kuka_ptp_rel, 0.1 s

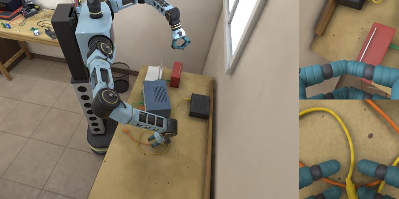R joints 46 88 -76 86 -74 70 145, 334 -494 5, -15 25 -96, 90 44 -2, 18, tips 19 -17 109, 19 17 109, -19 17 109, -19 -17 109. L joints 98 33 -97 97 91 -55 68, 544 6 219, 30 -42 -85, -95 -11 -28, 0, tips 19 3 108, 19 -6 109, -19 -5 107, -19 4 107. Torso joints 704. Base. Camera 213 -986 946, 8 64 -77, 99 -11 2

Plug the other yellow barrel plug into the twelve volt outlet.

R: PTP_REL {A1 -0.61, A2 1.42, A3 -0.39, A4 3.90, A5 -4.79, A6 -2.96, A7 3.86}
R: GRIP(17.8)
L: PTP_REL {A1 -0.02, A2 -0.07, A3 0.00, A4 -0.10, A5 0.02, A6 -0.01, A7 -0.03}
